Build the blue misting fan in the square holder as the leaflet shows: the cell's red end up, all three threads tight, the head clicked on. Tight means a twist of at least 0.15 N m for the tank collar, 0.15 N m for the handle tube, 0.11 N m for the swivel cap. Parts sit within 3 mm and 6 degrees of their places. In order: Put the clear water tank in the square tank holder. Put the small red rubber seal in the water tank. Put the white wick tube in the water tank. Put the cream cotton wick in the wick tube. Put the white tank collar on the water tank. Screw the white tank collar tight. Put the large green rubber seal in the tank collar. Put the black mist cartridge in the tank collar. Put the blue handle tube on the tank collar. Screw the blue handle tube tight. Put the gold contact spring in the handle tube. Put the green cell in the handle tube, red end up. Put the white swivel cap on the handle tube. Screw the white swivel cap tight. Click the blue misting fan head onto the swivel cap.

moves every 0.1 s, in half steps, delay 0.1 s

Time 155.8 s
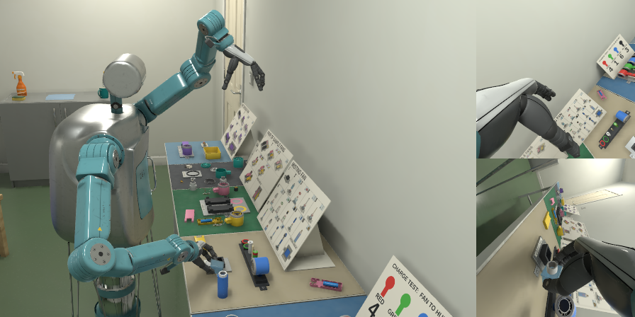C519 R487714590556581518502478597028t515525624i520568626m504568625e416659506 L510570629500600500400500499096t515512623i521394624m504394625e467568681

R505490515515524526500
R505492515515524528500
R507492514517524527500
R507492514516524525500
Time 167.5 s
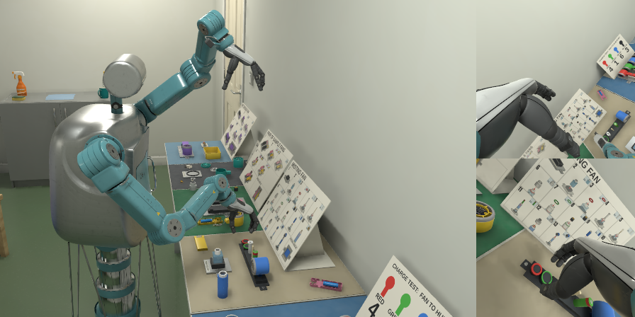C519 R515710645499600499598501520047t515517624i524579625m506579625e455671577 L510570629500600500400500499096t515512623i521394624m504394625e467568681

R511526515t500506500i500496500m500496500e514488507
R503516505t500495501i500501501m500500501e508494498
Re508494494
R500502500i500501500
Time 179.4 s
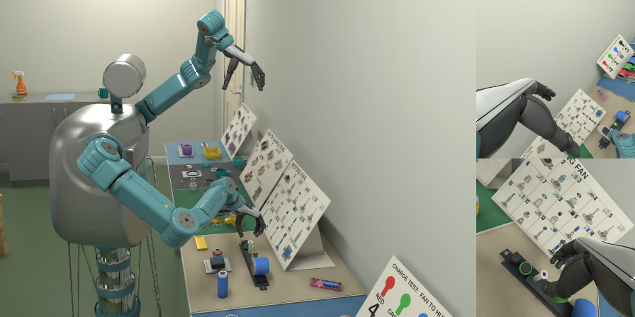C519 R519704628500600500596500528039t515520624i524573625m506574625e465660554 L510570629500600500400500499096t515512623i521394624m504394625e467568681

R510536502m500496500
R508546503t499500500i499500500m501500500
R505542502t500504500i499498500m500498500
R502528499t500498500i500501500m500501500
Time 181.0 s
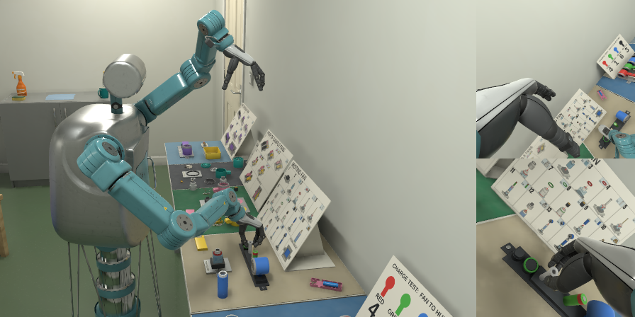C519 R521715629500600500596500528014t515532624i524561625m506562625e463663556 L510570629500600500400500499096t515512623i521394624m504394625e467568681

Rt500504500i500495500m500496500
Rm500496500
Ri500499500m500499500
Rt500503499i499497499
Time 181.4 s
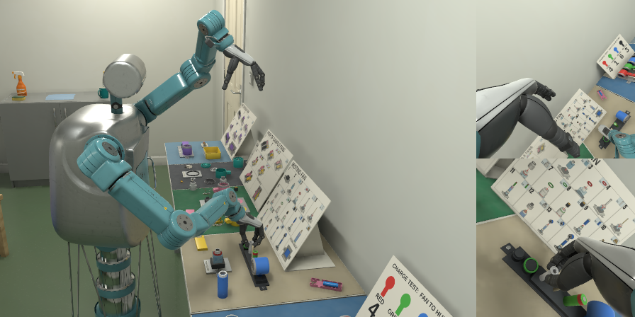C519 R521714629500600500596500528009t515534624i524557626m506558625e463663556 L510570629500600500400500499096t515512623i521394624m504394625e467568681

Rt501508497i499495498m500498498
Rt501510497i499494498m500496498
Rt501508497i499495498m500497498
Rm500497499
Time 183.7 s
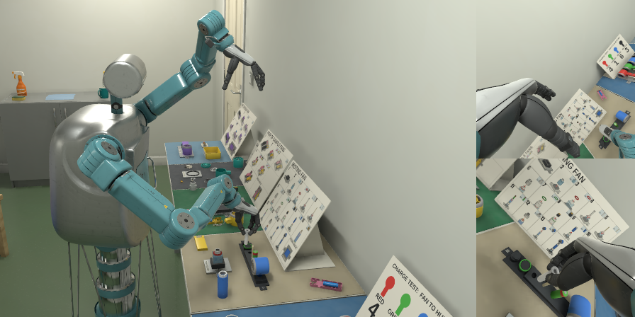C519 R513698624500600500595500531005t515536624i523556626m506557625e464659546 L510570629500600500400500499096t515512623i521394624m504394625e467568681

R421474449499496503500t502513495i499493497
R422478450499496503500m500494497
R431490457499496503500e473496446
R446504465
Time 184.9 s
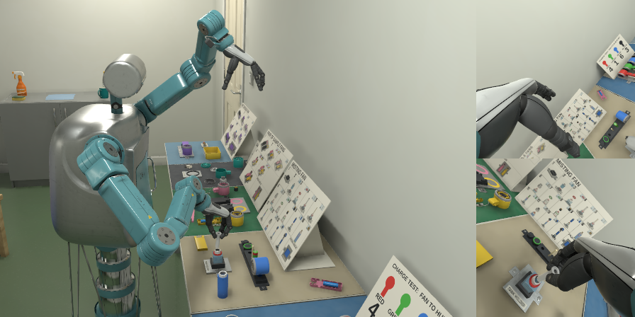C519 R491696610500600500594500535005t515536624i524555625m506557625e454660530 L510570629500600500400500499096t515512623i521394624m504394625e467568681

hold
R502504499
R502508499
R502512499
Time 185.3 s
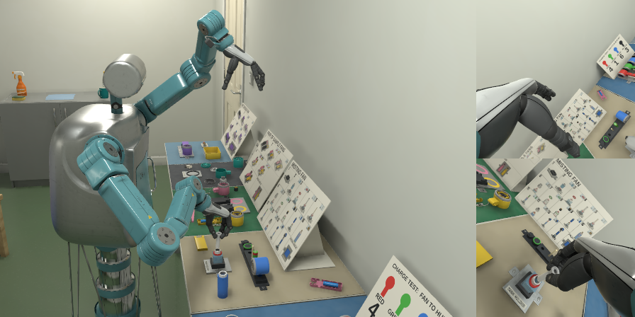C519 R492696610500600500594500535005t515536624i524555625m506557625e454660530 L510570629500600500400500499096t515512623i521394624m504394625e467568681

R502512499
R499512498
R499512498
R500512500
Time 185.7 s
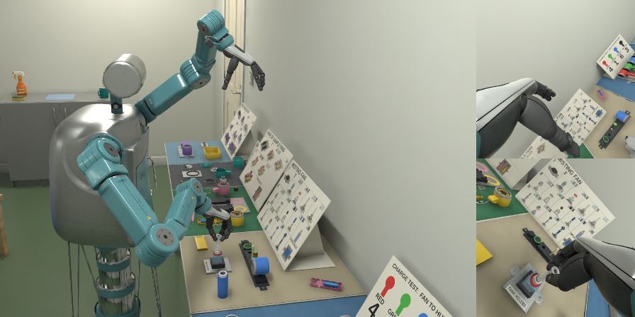C519 R492699610500600500594500535005t515536624i524555625m506557625e453661530 L510570629500600500400500499096t515512623i521394624m504394625e467568681

R500510500
R500506500
hold
hold
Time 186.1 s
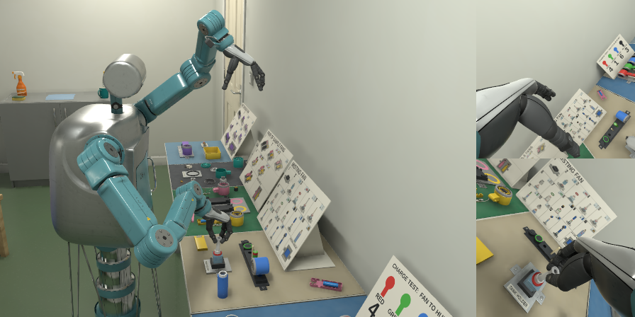C519 R492700610500600500594500535005t515536624i524555625m506557625e453662530 L510570629500600500400500499096t515512623i521394624m504394625e467568681

R500508500t502508498i499495498
R498516501
R496528502
R496534502
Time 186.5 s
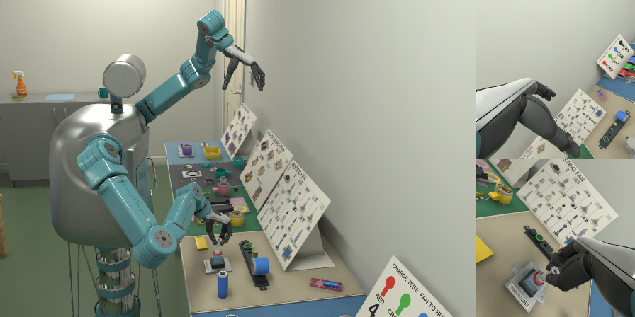C519 R491703610500600500594500535005t515536624i524554625m506557625e452663530 L510570629500600500400500499096t515512623i521394624m504394625e467568681

R496532502
R496522502
R498512501
Rt502510497i498496498
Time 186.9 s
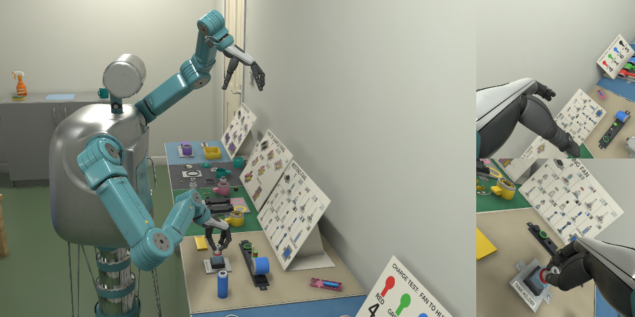C519 R491708610500600500594500535005t515536624i524554625m506557624e450664530 L510570629500600500400500499096t515512623i521394624m504394625e467568681

Rt502512496i498495498
Rt502513496i498494498m500496499
Rt502514495
Lm500501500
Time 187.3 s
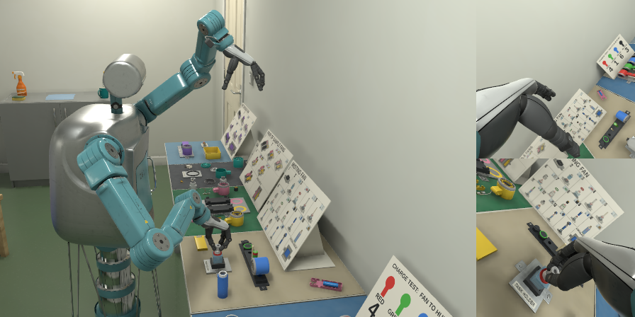C519 R491708610500600500594500535004t516536624i524555625m506557624e450664530 L510570629500600500400500499096t515512623i521394624m504394625e467568681

Li498500500m500515500
Li496500500m500547485
Li495500500m501556465
Li496500500m502544453
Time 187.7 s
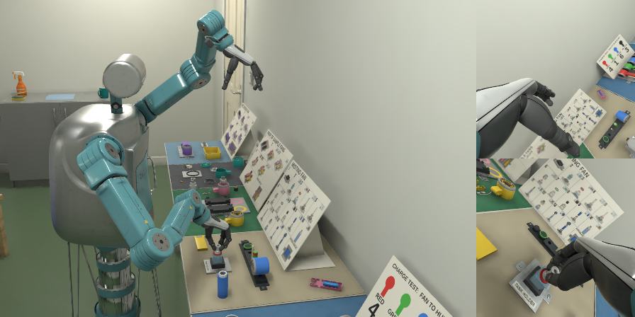C519 R491708610500600500594500535004t516537624i524555625m506557624e450664530 L510570629500600500400500499081t515512623i518394624m504437612e467568681

Lm502520462
hold
hold
hold
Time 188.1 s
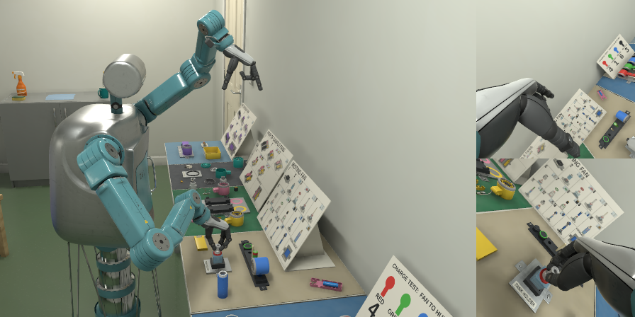C519 R491708610500600500594500535004t516537624i524555625m506557624e450664530 L510570629500600500400500499072t515512623i516395624m506457575e467568681

R500500500500500500500
hold
hold
hold
R500500500
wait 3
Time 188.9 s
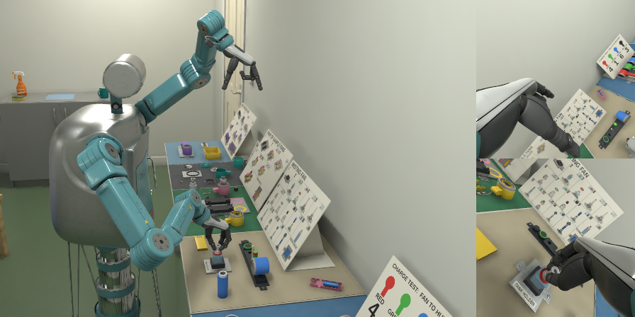C519 R491708610500600500594500535004t516537624i524555625m506557624e450664530 L510570629500600500400500499072t515512623i516395624m506457574e467568681

R500504500t501509497i499495498m500496499 L501494497t500497501i500508502
Rt500502499i500498499m500499499 L505492496t500492501i500514501e490488493
R499506498501498502500t500499500i500501500m500501500 L512512488t500489501i500516501e495494498
Rt500499500i500502500m500502500 L520540482500498500500t500488501i500512500e504506505
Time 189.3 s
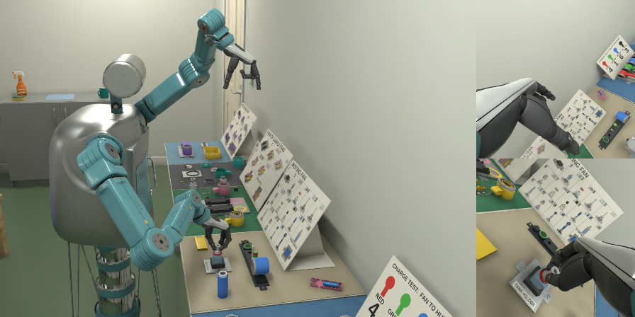C519 R491708610500600500594500535006t516535624i524555625m506557624e450664530 L511570628500600500400500499058t515505624i516408625m506457574e466567680

R500504500t500499500i500503500m500503501 L528568474t500488500i500511500e512514512
R500502500t500499500i500503500m500504501 L530586470500498500500t500488500i500513500e514516516
R500492500t500494500i500509500m500509501 L529594473500498500500t500489500i500512500e516520515
R500480496498502501500t500490500i500511500m500513502 L525594477t500489500i500512500e521530512
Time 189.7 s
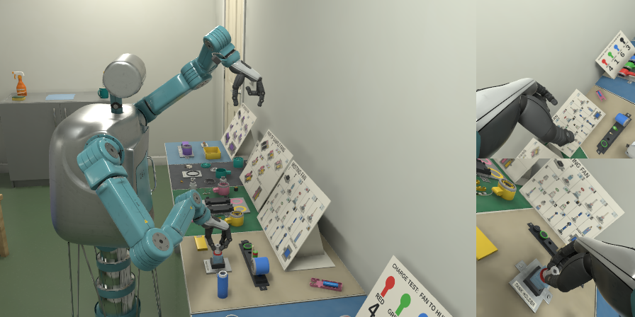C519 R491707610500600500593500536012t516533624i524560625m506561624e450664530 L517586622500600501400500497037t515491625i516422625m506457574e468570683

R504462480t500492500i500509500m500510501 L517600483498498501500t500489500i500511500e527544516
R509452458500504500500t500496500m500504500 L509608491t500490500i500505500e530550521
R514456431500504500500 L506612495500498500500t500491500i500505500e528552522
R518464412500504500500m500499500 L505612496500498500500i499500500e525550519
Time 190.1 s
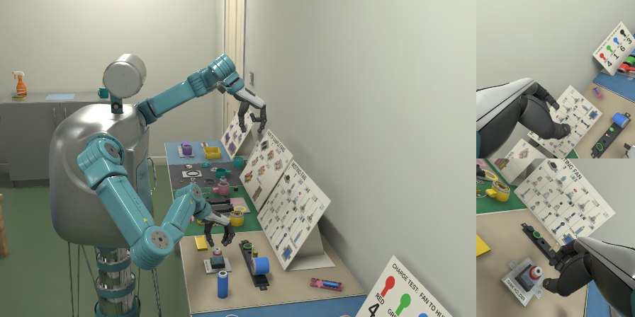C519 R493699602500600500594500533029t515525624i524568625m506569625e450659523 L520608620500600500400500496020t515480625i516431625m506457574e474580686

R521472402500504500500 L503612496500496500500t501491498i501512497m500500499
R520476400500506500500 L501614497t500499500i500502500m500499500
R520478400501506502500m500499500 L501614497500498500500t500496499i500504499
R520482400500506500500 L502614499t501483495i502514495m500500498
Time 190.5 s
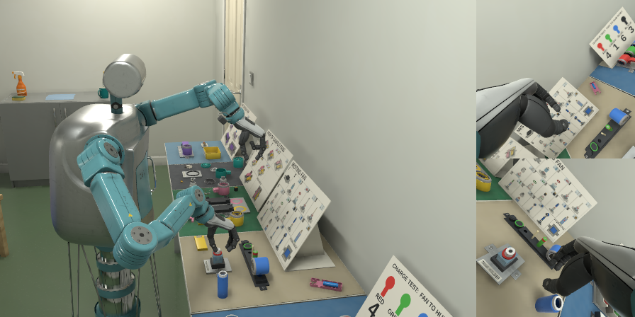C519 R497693581500600500595500530028t516525624i524568625m506569625e441647507 L520632619500600500400500494013t516474624i516436625m506456574e479591689

R518492410500504500500 L502614499500498500500t499499500i499497500m500501500
R515504424500504500500 L502614499t500495499i500503499
R511514453 L501612497500498500500t499508503i498489504m500500501
R505520478 L501614497500496500500i499494502
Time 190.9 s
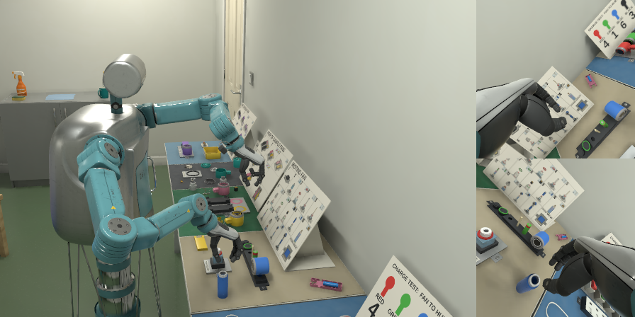C519 R500693566500600500596500527028t516525624i524568625m506568625e433639500 L520656619500600500400500493005t516468623i516439624m506457574e481605689

L500614500
R499506498 L500614500e501560493
L500612500499498498500e498558492
L500610500e497560488
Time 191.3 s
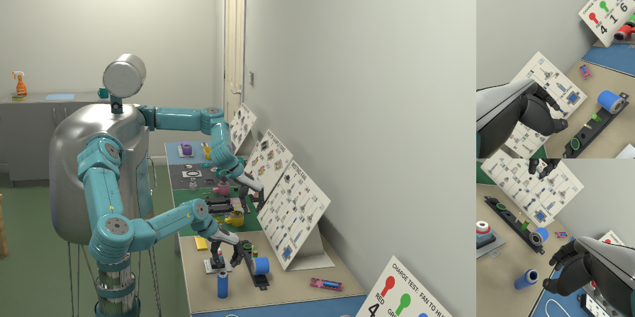C519 R500695565500600500596500527028t516525624i524568625m506568625e432639500 L520677619500600501400500491012t515472625i515434626m506456574e482615688

L500602500500498500500e494558487
L500588500500498500500e491550486
L500566500e493538490
L500546500e495526494
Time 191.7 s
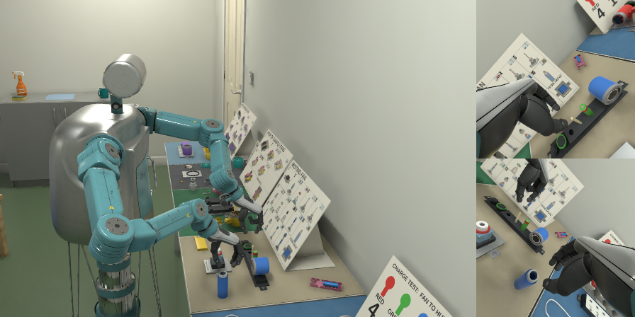C519 R500695565500600500596500527028t516525624i524568625m506568625e432639500 L520699618500600500401500490012t515473625i515434626m506456574e480628684

L501526502e496514497
hold
hold
hold
hold
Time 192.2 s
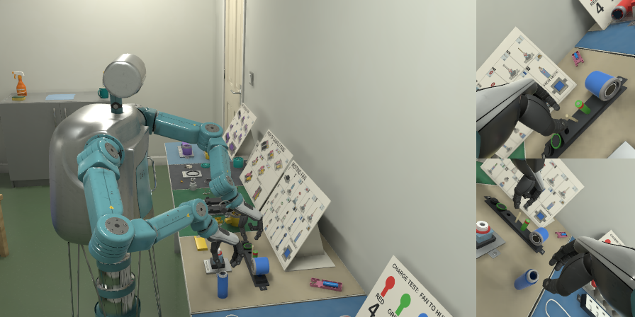C519 R500695565500600500596500527028t516525624i524568625m506568625e432639500 L521702619500600500401500490012t515473625i515434626m506456574e480630684

L500500500
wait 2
L504508500498498501500
L507516501
L509530500
L509540500
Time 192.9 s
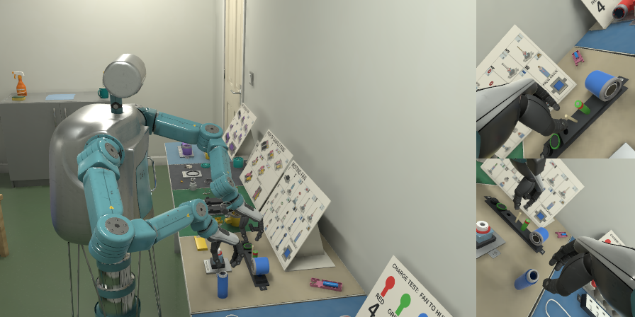C519 R500695565500600500596500527028t516525624i524568625m506568625e432639500 L522705619500600500401500489012t515473625i515434626m506456574e479632683

L504536500
L500526500
L500512500
hold
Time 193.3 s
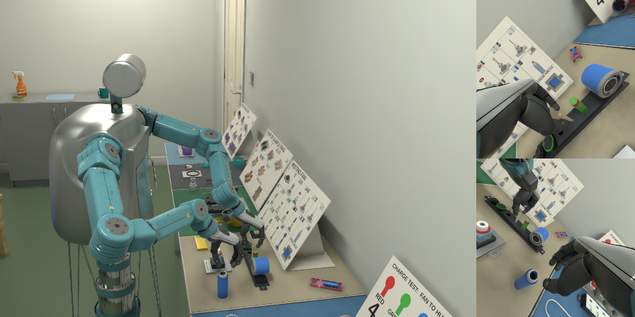C519 R500695565500600500596500527028t516525624i524568625m506568625e432639500 L522711619499600500401499489012t515473625i515434626m506456574e478636682

L501500502
hold
hold
Lt500494500i500506500
hold
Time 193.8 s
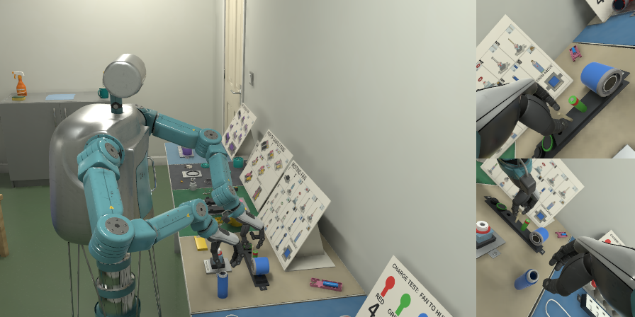C519 R500695565500600500596500527028t516525624i524568625m506568625e432639500 L522711619500600500401500489011t515472625i515435626m506456574e478636682

L502500499t500494500i501506500
Lt500494500i501506500
L500500500t500498499i500503499
Lt500496499i500505499m500500498
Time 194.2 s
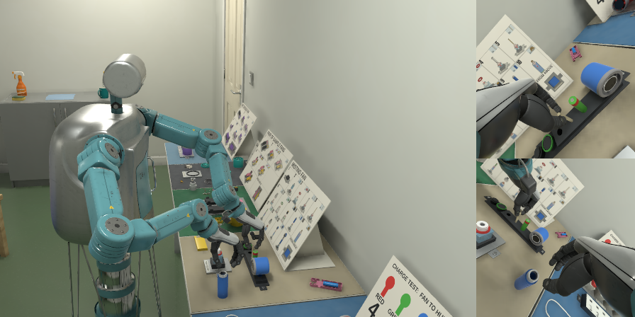C519 R500695565500600500596500527028t516525624i524568625m506568625e432639500 L523711619500600500401500489001t515465625i516441626m506456574e478636682

Lt500499499i500502499m500500501
Lt500496499i501504499m500500499
Lm500500498
Lm500500497
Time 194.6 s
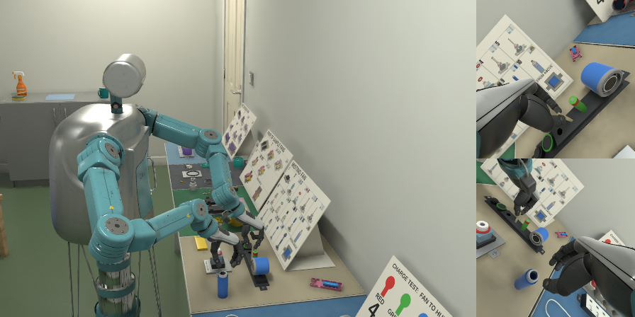C519 R500695565500600500596500527028t516525624i524568625m506568625e432639500 L523711619500600500401500489000t515463624i516444625m506456573e478636682

Lm500500497
Lm500500497
hold
Lm500500498
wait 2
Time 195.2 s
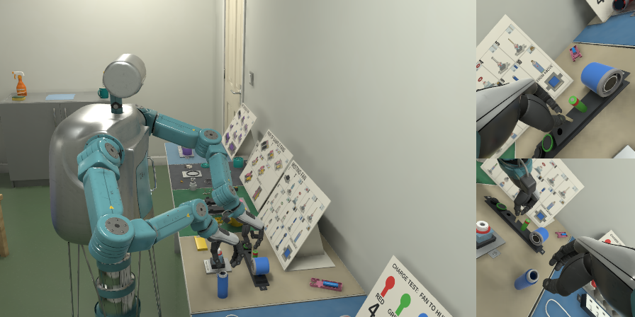C519 R500695565500600500596500527028t516525624i524568625m506568625e432639500 L523711619500600500401500489000t515463624i517444625m506456568e478636682

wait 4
L500488500
L500470500
L492444497500510500500e513460518
L479426492500520500500e515446526
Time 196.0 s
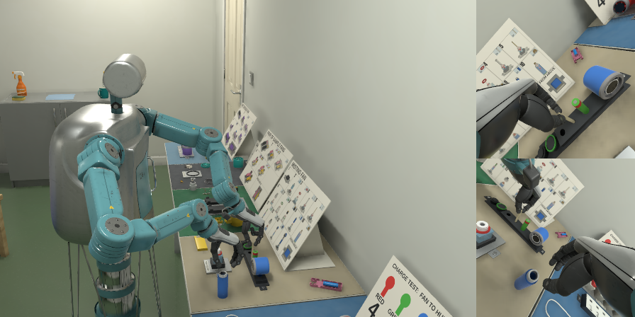C519 R500695565500600500596500527028t516525624i524568625m506568625e432639500 L522705619500600499400500491000t515463624i517444625m506456568e480632684

L452428487500528500500
L426442479500530500500
L408456472501532502500
L401464471501532502500e504476503
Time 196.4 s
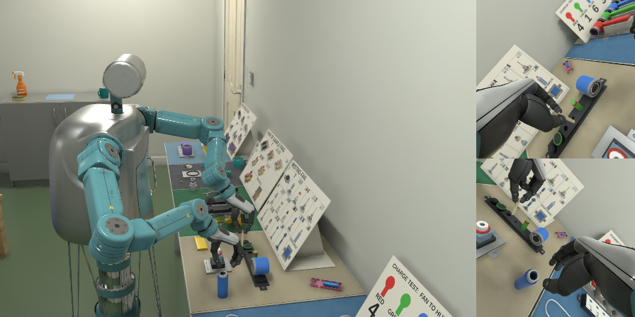C519 R500695565500600500596500527028t516525624i524568625m506568625e432639500 L508692615500600499401500513000t515463624i517444625m506456568e481624689

L408478472501530502500e502482495
L423494476501524502500e501494493
L451510485501518502500e499508494
L477520493500512500500t502497499e499510498
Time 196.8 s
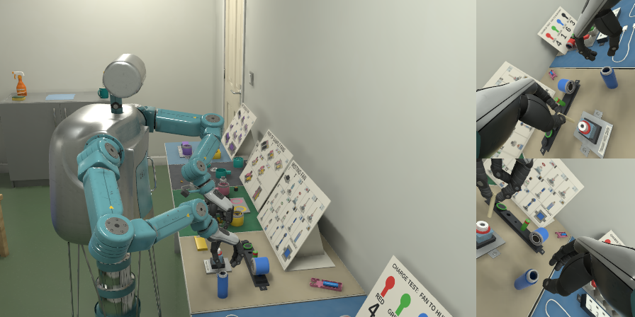C519 R500695565500600500596500527028t516525624i524568625m506568625e432639500 L492690610500600500405500530000t515463624i517444625m506456568e481623688

L492516497
L497508499
hold
hold
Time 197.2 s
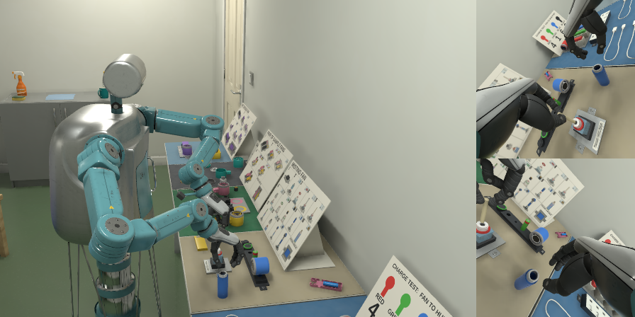C519 R500695565500600500596500527028t516525624i524568625m506568625e432639500 L491692610500600500405500533000t517463624i517444625m506456568e481624688

hold
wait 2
L500502500t499497500
L502508499501502502500
L502512499
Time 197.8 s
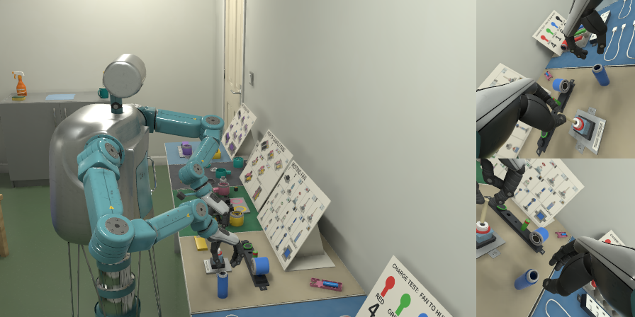C519 R500695565500600500596500527028t516525624i524568625m506568625e432639500 L491693610500600500405500533000t516463624i517444625m506456568e481624688

L500512500500502500500
L500510500
L500510500
hold
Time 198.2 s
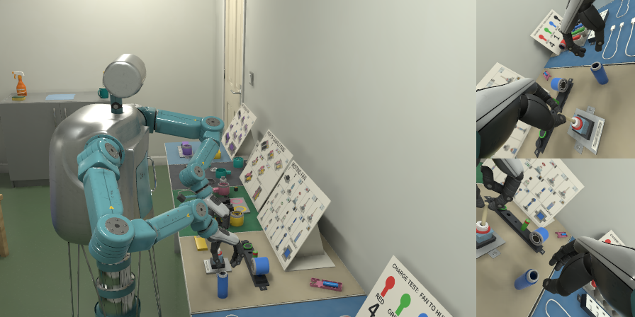C519 R500695565500600500596500527028t516525624i524568625m506568625e432639500 L492695610500600500406500534000t516463624i517444625m506456568e481625688

hold
hold
hold
L500510500
L500524500
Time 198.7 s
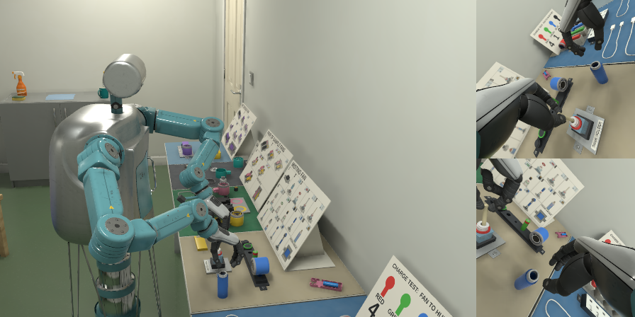C519 R500695565500600500596500527028t516525624i524568625m506568625e432639500 L492696610500600500406500534000t516463624i517444625m506456568e481626688

L498538501
L498544501
L500538500e497518493
L500528500
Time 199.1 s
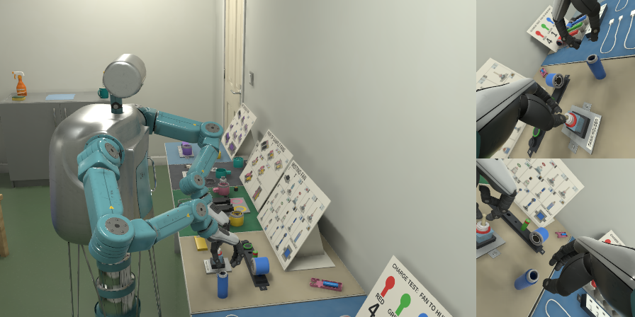C519 R500695565500600500596500527028t516525624i524568625m506568625e432639500 L491704610499600500406499534000t516463624i517444625m506456568e480630687

L500514500
hold
hold
hold
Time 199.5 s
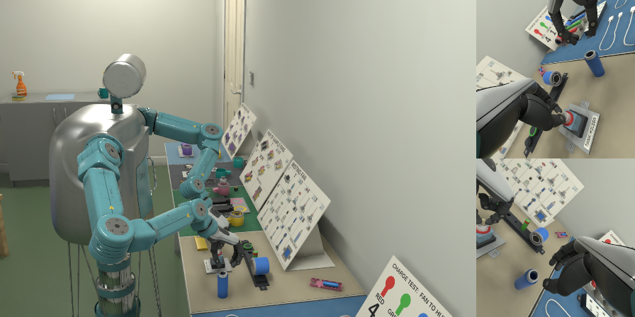C519 R500695565500600500596500527028t516525624i524568625m506568625e432639500 L491706610500600500406500534000t516463624i517444625m506456568e480632686

Lt500498500i500501500
Lt500499500i500501500
Lt500501500i500499500
Lt500502500i500498500
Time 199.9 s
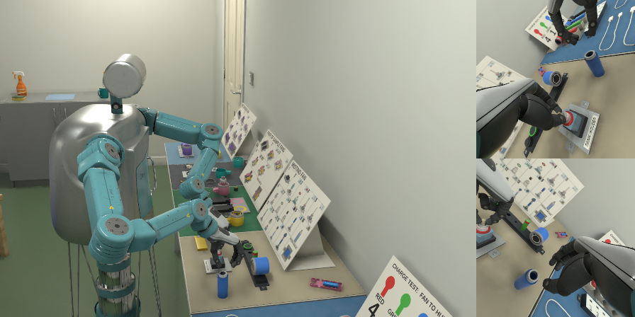C519 R500695565500600500596500527028t516525624i524568625m506568625e432639500 L491706610500600500406500534000t516464625i516444625m506456568e480632686

Lt500503500i500497500
Lt500503500
Lt500506500i499495500m500500502
Li499495500m500501503
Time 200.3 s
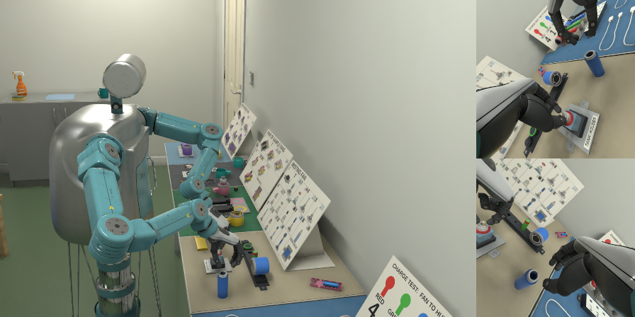C519 R500695565500600500596500527028t516525624i524568625m506568625e432639500 L491706610500600500406500534004t515467625i516441625m506456569e480632686

Lm500501504
hold
Lm500500502
Lm500499502
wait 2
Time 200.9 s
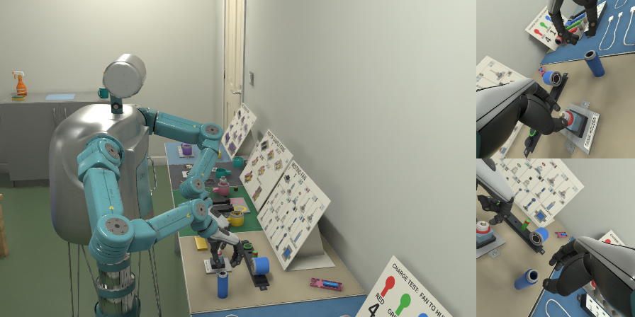C519 R500695565500600500596500527028t516525624i524568625m506568625e432639500 L491706610500600500406500534009t515471625i516436625m507456574e480632686

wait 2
L500496500
L500488500
L501482502
L501480502
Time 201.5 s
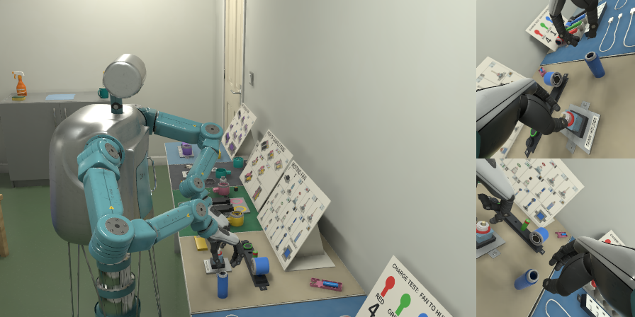C519 R500695565500600500596500527028t516525624i524568625m506568625e432639500 L491704610500600500406500534009t515471625i516436625m507456574e480631687

L500482500
hold
hold
hold
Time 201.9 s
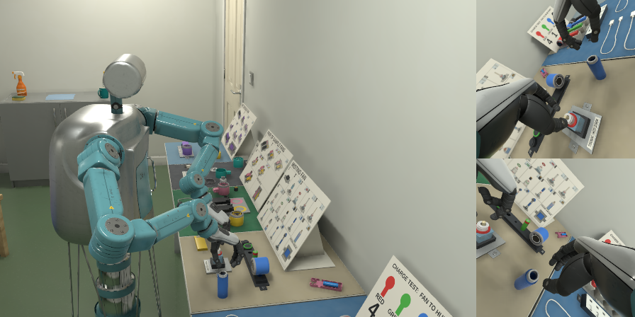C519 R500695565500600500596500527028t516525624i524568625m506568625e432639500 L491702610500600500406500534009t515471625i516436625m507456574e480629687

Lt500501500i500497501m500500501
Lt499510502i500487503m499499512
Lt499524502i501474502m498487534
Lt500535499i504466499m497464547
Lt501532497i507472497m500446539
Lt501521496i506482496
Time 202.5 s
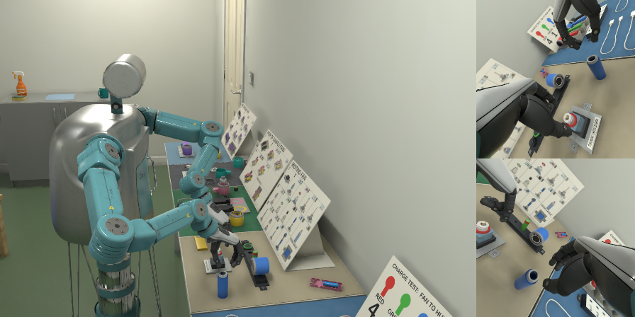C519 R500695565500600500596500527028t516525624i524568625m506568625e432639500 L491702610500600500406500534060t515497626i518406627m504437616e480630687

Li505492498m502471503
Lm502485499
Lm501491499
hold
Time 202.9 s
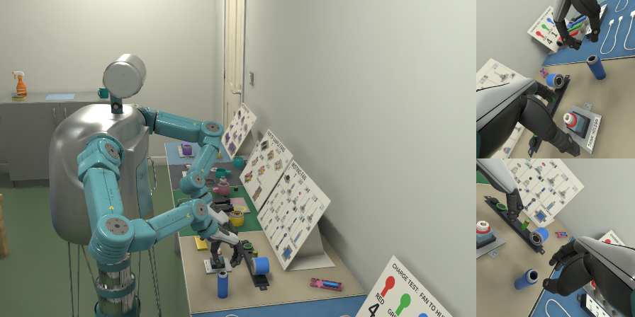C519 R500695565500600500596500527028t516525624i524568625m506568625e432639500 L491702610500600500406500534096t515512623i524396625m506397625e480630687

hold
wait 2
R502490499 L500492509t500496501i500502500m500501500
R505480497 L499482521t500488501i500507501m500507500
R516472488 L494480549t500483501i500512500m500512500
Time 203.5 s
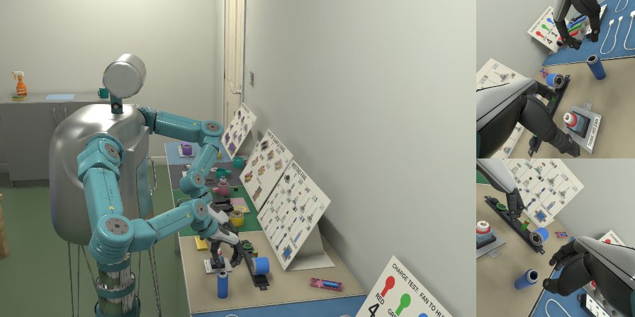C519 R500694565500600500596500527028t516525624i524568625m506568625e433638499 L491701611500600500406500534096t515510623i524397625m506395625e481628689

R530474475 L490486578i500508499m500512500e496478572
R548482462 L487494601t500488500m500512500e488480592
R558496453 L487502610i500505499m500512500e479484601
R555510457 L486508612t500493500i500511500m500512500e469488603
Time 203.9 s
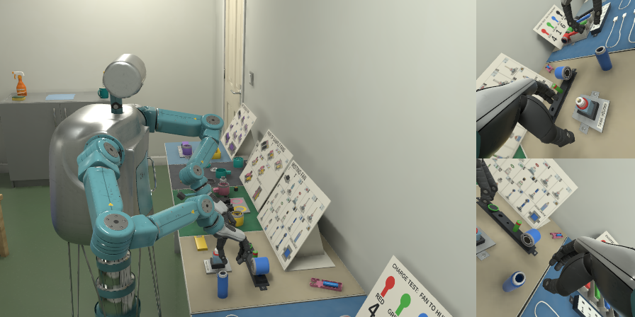C519 R506690560500600500596500527028t516525624i524568625m506568625e433636499 L490698625500600500406500534071t516494624i523408625m506407625e479625702

R542522467 L486510612t500494500i500512500m500505500e459488605
R524526480 L485512611i500505500m500505500e448490606
R507524492 L486514612t499500500m500501500e437488602
R502516499 L484514611t500497500i500501500m500503500e424490602
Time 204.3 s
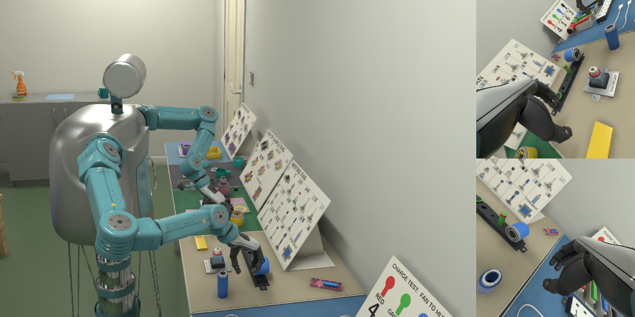C519 R515694552500600500596500527028t516525624i524568625m506568625e435637500 L486701652500600499406500534053t516486624i523419625m506418625e468622730

L482512612t500499500i500502500e404502602
L479512611t500497500e385508600
L479512611t499500500e374506590
L480508613t500501500e368498573
